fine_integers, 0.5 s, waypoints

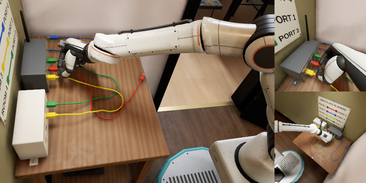R 722 -440 44, 50 2 -87, 1 -100 -1, 0, tips 24 54 155, 27 79 157, 9 61 105, -14 57 94, -30 55 85. Base. Camera 673 212 717, -25 -60 -76, -96 21 16
72214,-43966,4399,-30201,-148,-8005,0,2434,5357,15485,2654,7850,15660,909,6138,10483,-1390,5698,9382,-3021,5546,8470,0,0,0

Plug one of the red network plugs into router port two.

73374,-43925,4492,-30201,-176,-8028,0,2461,5382,15498,2537,8059,15683,904,6140,10532,-1394,5706,9429,-3022,5608,8410,-24,2,-7
